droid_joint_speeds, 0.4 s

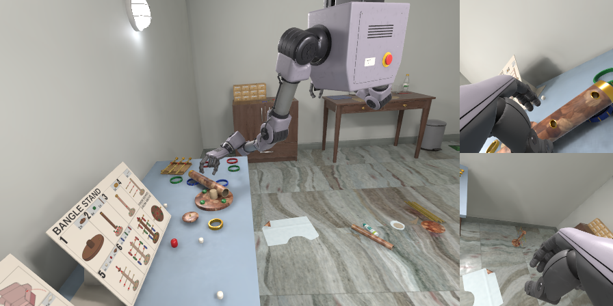R joints 17 33 117 40 -92 3, 516 -369 1103, 0 0 -100, 97 26 0, 23, tips 15 28 124, 22 65 126, 5 66 125, -11 40 66, -27 37 60. L joints 19 -1 47 -64 -89 115, 451 422 842, -11 46 -88, 13 -87 -47, 59, tips 15 -10 124, 24 -83 126, 5 -84 125, -11 -40 66, -27 -38 59. Torso joints 564. Base. Camera -636 837 1380, 83 -42 -36, -47 -88 -7

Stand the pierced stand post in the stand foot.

[0.00, 0.00, 0.00, 0.00, 0.00, 0.00, 0.76, 0.000, 0.000, 0.000, 0.000, 0.000, 0.000, 0.000, 0.000, 0.000, 0.000, 0.000, 0.000, 0.000, 0.000, 0.000, 0.10, 0.05, -0.37, 0.05, 0.15, 0.23, 0.39, 0.000, 0.000, 0.000, 0.000, 0.000, 0.000, 0.000, 0.000, 0.000, 0.000, 0.000, 0.000, 0.000, 0.000, 0.000, 0.000, 0.000, 0.000, 0.000]
